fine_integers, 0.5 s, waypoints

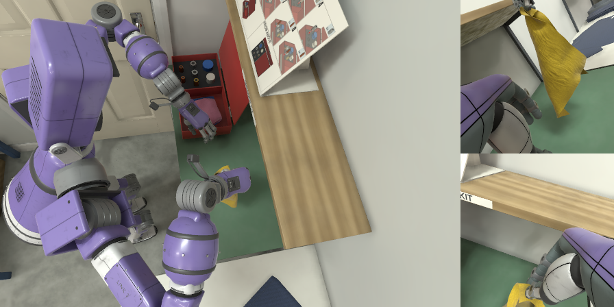R 439 -216 342, 13 35 -93, 96 -27 4, 0, tips 17 40 125, 21 52 126, 3 49 126, -13 47 121. L 433 -6 184, 9 -29 -95, -44 85 -30, 46, tips 15 -16 125, 21 -77 125, 4 -77 125, -13 -78 122. Base. Camera 259 -389 1113, 24 28 -93, 89 -43 11
43853,-21634,34232,-23061,-17639,-4798,0,1670,3988,12522,2080,5155,12577,330,4884,12628,-1257,4693,12119,43288,-582,18373,-7250,30021,-4751,4615,1452,-1612,12475,2075,-7723,12537,397,-7732,12507,-1273,-7809,12179,0,0,0

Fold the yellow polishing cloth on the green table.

43606,-22728,34234,-25360,-14852,-4904,5,2083,8209,10076,1894,2627,11297,585,3466,11758,-1255,4676,12110,42586,-1542,18549,-9252,30056,-4765,4634,1466,-1581,12476,2072,-7687,12536,401,-7690,12503,-1271,-7831,12182,1,-23,-4
